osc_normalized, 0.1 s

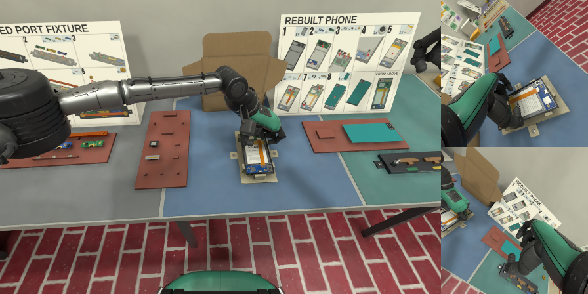R 434 -358 290, -1 0 -100, 98 17 -1, 24, tips 17 20 106, 16 73 108, 6 44 74, -10 40 66, -21 39 59. L 481 -110 52, -1 7 -100, -14 99 8, 25, tips 16 -19 107, 16 -75 108, 7 -44 74, -10 -40 66, -22 -39 60. Base. Head 0 45. Camera 140 -1 495, 60 0 -80, 0 -100 0

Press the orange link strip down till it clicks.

[0.000, 0.000, 0.000, 0.000, 0.000, 0.000, 0.51, 0.000, 0.000, 0.000, 0.000, 0.000, 0.000, 0.000, 0.000, 0.000, 0.000, 0.000, 0.000, 0.000, 0.000, 0.000, -0.024, 0.040, -0.020, 0.000, 0.000, 0.000, 0.48, 0.000, 0.000, 0.000, 0.000, 0.000, 0.000, 0.000, 0.000, 0.000, 0.000, 0.000, 0.000, 0.000, 0.000, 0.000, 0.000, 0.000, 0.000, 0.000, 0.000]
